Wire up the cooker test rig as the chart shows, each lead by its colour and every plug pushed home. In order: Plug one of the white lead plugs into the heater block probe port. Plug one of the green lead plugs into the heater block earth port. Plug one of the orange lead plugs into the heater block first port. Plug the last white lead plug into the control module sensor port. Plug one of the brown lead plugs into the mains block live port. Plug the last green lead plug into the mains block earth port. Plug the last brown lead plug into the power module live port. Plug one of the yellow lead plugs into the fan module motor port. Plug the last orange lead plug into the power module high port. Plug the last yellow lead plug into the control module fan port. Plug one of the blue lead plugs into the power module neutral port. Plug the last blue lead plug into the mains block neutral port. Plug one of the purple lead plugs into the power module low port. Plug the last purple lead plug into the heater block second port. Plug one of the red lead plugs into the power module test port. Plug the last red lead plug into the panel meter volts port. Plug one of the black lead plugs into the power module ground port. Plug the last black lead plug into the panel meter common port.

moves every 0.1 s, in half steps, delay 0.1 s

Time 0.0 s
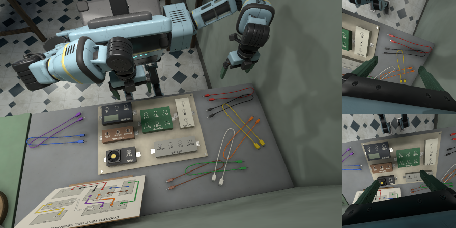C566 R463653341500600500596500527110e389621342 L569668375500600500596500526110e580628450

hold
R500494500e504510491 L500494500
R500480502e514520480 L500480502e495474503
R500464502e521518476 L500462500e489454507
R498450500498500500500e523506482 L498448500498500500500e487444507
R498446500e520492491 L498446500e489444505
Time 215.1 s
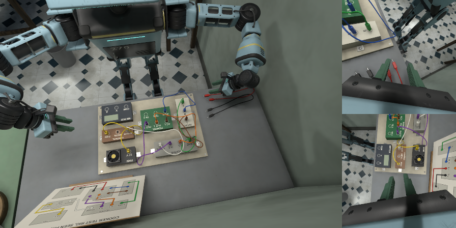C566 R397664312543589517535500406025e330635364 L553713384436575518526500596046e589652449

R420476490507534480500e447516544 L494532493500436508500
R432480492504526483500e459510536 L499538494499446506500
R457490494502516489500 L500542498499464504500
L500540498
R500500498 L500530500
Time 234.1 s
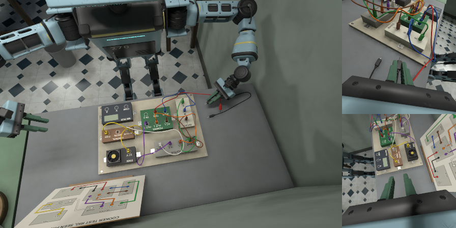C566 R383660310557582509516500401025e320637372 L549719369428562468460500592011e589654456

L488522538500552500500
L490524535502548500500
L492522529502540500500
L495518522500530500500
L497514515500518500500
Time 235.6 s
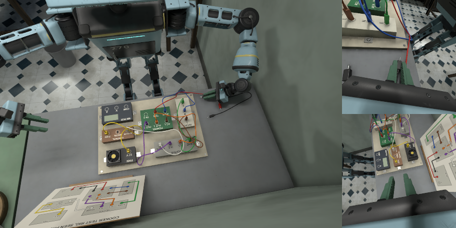C566 R383660310557582509516500401025e320637372 L546728379421562506507500600011e589655443

L500508498
L498510500
L500510502
L500510502
L500510500
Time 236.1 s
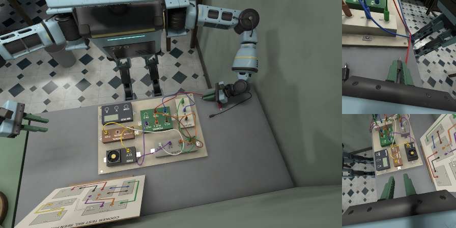C566 R383660310557582509516500401025e320637372 L545730379421561506507500600011e589655442

L500500500
hold
hold
hold
hold
hold
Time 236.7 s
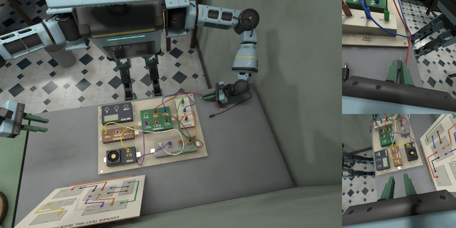C566 R383660310557582509516500401025e320637372 L545730379421562506507500600011e589655442

L500500500500500500514
L500498500
hold
L500498500
L500490500
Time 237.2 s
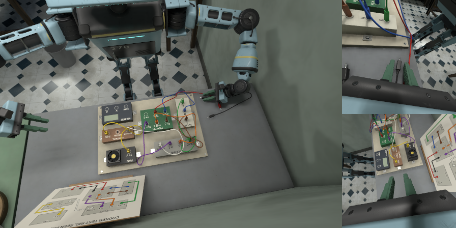C566 R383660310557582509516500401025e320637372 L545729379421562506507500600025e589655442

L502480500500500500521
L504472499
L504474499
L502484501
hold
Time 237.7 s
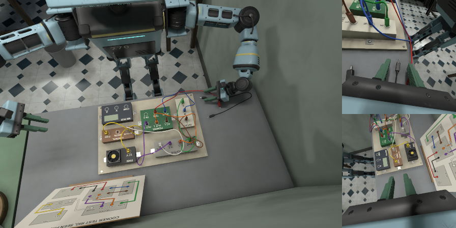C566 R383660310557582509516500401025e320637372 L546724379422562506507500600046e589654445

hold
hold
hold
hold
L511494485500486500500
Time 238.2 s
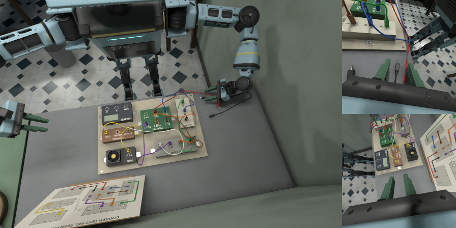C566 R383660310557582509516500401025e320637372 L546724379422562506507500600046e589654445

L524488472500468500500
L532488463500456500500
L534494463500452500500
L528508471500468500500
L518520481500488500500
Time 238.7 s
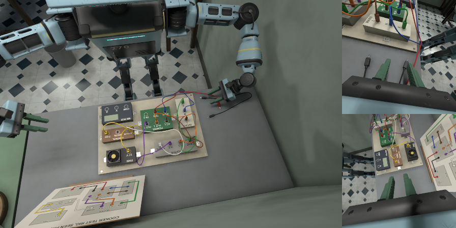C566 R383660310557582509516500401025e320637372 L553722372424562481476500597046e589654451

L508518492
L503508497
hold
hold
L500478500
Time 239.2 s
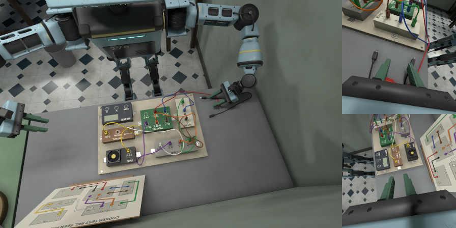C566 R383660310557582509516500401025e320637372 L555725370424562479474500596046e589655449

L500460500500496500500
L502458500504484499500
L504468499508470498500
L508482498510458498500
L515494501512452497500
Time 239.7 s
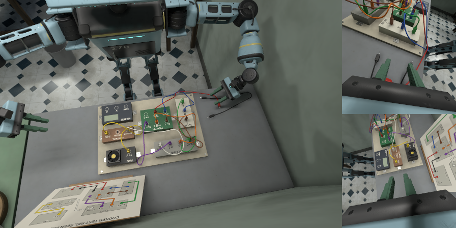C566 R383660310557582509516500401025e320637372 L556716370429563470459497591046e588654459

L522496505509450496500e486504563
L528496506507450494500e486506563
L532496507505450495500e484504561
L537496508505450495500
L539494507501450494500
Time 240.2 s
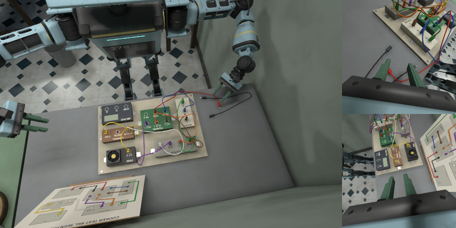C566 R383660310557582509516500401025e320637372 L563715371451569447422493563046e585654475

L538494505498452492500
L529492499492454492500
L517492492486458495500
L504496491487470499500
L498504492494486499500
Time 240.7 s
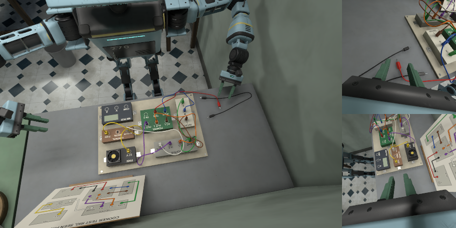C566 R383660310557582509516500401025e320637372 L570713371481567428403500526046e582650483

L495510495498494500500
L495512497498498500500e501512496
L500512502498496499500e495532514
Re500500500 L502510501498496499500e487556522
L495512497496498501500e484570520
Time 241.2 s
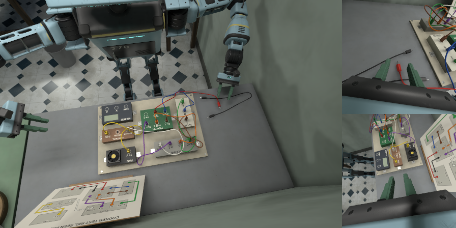C566 R383660310557582509516500401025e320637372 L569716370485565425402501520046e581656484

L488514493497498503500e484572512
L490514494e484562510
L493512496498498500500e483554508
L493512496496498501500e484546504
L493520496e489536498
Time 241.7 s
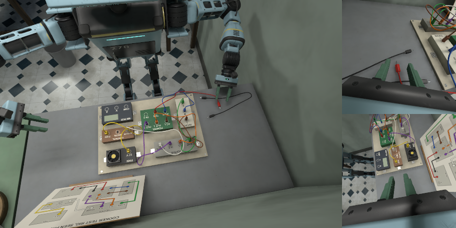C566 R383660310557582509516500401025e320637372 L567719369486563423402500519046e577672487

L497530497e497518497
L500528500e501506494
L500514500
hold
hold
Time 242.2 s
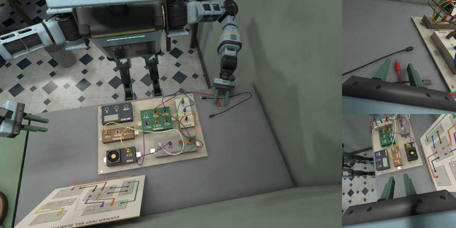C566 R383660310557582509516500401025e320637372 L566725368486562423402500518046e576675486

hold
L498500500
L496504499
L495508497e497512497
L495508495e496516499
L495508497
